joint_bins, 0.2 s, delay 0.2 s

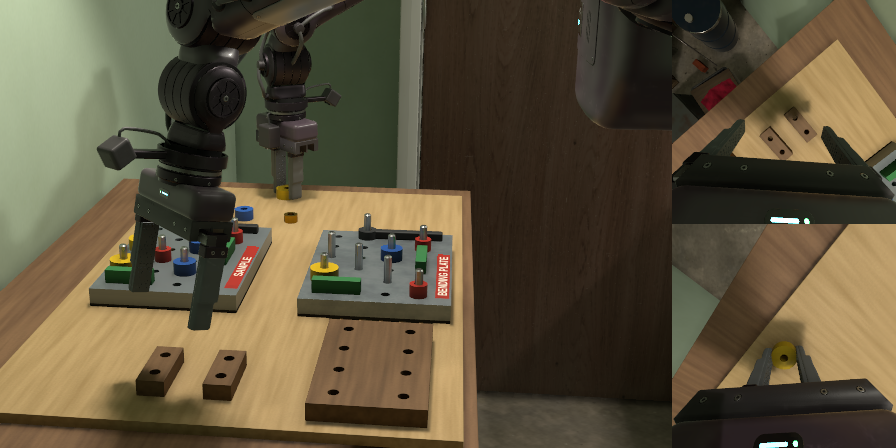R joints 94 43 -123 71 -62 12 75, 557 -348 27, 0 0 -100, -70 71 0, 33. L joints 109 45 -126 88 -68 1 -3, 567 330 120, 16 17 -97, 70 -71 0, 110. Torso joints 780. Base. Camera 297 1242 523, 11 -94 -33, -99 -11 0

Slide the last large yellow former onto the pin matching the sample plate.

134 130 133 141 120 124 136 52 128 128 128 128 128 128 128 255 128 128 128 128
